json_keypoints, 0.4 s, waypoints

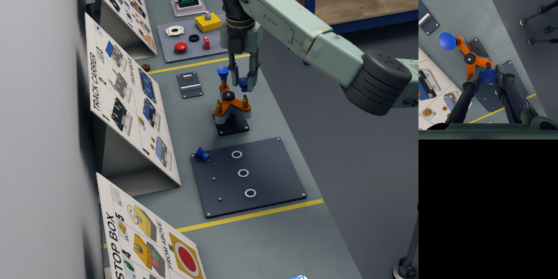R 680 -146 154, 0 0 -100, -83 55 0, 28. Camera 929 915 923, -11 -75 -66, -97 21 -8
{"arm": {"points": [680.3, -145.7, 274.4, 700.6, -159.0, 154.4, 660.3, -132.2, 154.4]}}

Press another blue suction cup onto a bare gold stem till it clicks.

{"arm": {"points": [680.3, -145.4, 253.7, 689.2, -150.7, 133.8, 672.6, -139.6, 133.7]}}
